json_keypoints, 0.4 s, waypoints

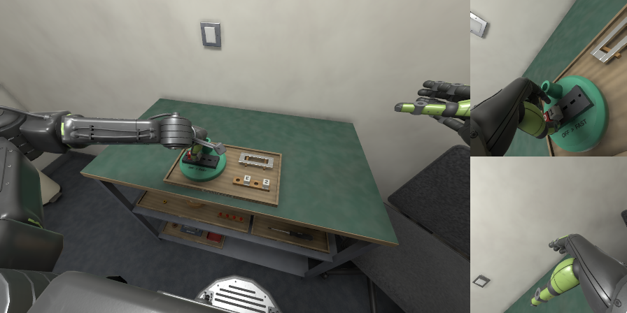R 459 -259 356, 67 72 -19, 73 -68 3, 96, tips 15 -12 123, 21 106 124, 4 106 125, -13 107 122, -28 104 102. L 484 228 84, 8 23 -97, -100 6 -7, 23, tips 15 -20 124, 15 -72 125, 6 -43 74, -10 -41 64, -21 -39 59. Base. Camera 100 16 513, 67 14 -73, 20 -98 0
{"right": {"points": [377.8, -344.5, 378.1, 416.1, -219.1, 354.1, 501.0, -298.1, 357.8], "thumb": [14.9, -12.0, 123.1], "index": [21.1, 105.6, 124.2], "middle": [3.9, 106.3, 125.3], "ring": [-12.5, 106.7, 121.6], "little": [-28.2, 104.4, 102.2]}, "left": {"points": [474.7, 200.4, 200.3, 462.9, 229.4, 82.5, 505.4, 227.0, 85.4], "thumb": [15.2, -19.6, 124.4], "index": [14.8, -71.7, 125.2], "middle": [6.1, -42.8, 73.7], "ring": [-9.6, -40.6, 64.0], "little": [-21.2, -38.8, 59.4]}, "base": [0.0, 0.0, 0.000]}

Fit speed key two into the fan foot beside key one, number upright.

{"right": {"points": [377.7, -345.1, 377.7, 416.1, -219.7, 354.0, 501.0, -298.6, 357.6]}, "left": {"points": [454.0, 115.5, 221.0, 437.2, 94.2, 102.3, 477.4, 92.8, 103.7], "thumb": [14.5, -21.8, 124.5], "index": [14.5, -71.0, 125.1], "middle": [5.7, -43.8, 73.5], "ring": [-9.6, -40.7, 65.3], "little": [-20.5, -38.6, 59.6]}, "base": [-0.1, -0.2, 0.000]}
